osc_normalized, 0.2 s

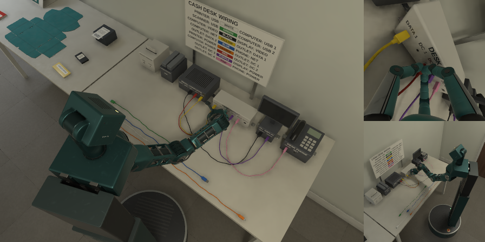R 636 -322 56, 73 -29 -62, -4 -92 40, 0, tips 0 -11 151, 1 0 146, -12 7 152. Base. Camera -212 -349 1292, 50 17 -85, 28 -96 -3

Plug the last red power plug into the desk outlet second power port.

[0.022, -0.009, -0.003, 0.000, 0.000, 0.000, 0.52, 0.000, 0.000, 0.000, 0.007, 0.003, 0.006, 0.000, 0.000, 0.000, 0.000, 0.000, 0.000]
